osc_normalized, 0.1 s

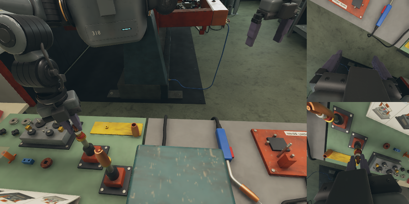R 490 -151 1062, 0 0 -100, 25 -97 0, 17. L 375 520 1210, 0 0 -100, 0 -100 0, 94. Base. Camera 840 70 1451, -72 8 -69, 17 98 -6

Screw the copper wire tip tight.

[0.000, 0.000, 0.000, 0.000, 0.000, 0.347, 0.50, 0.000, 0.000, 0.000, 0.000, 0.000, 0.000, -1.00, 0.000, 0.000, 0.000]
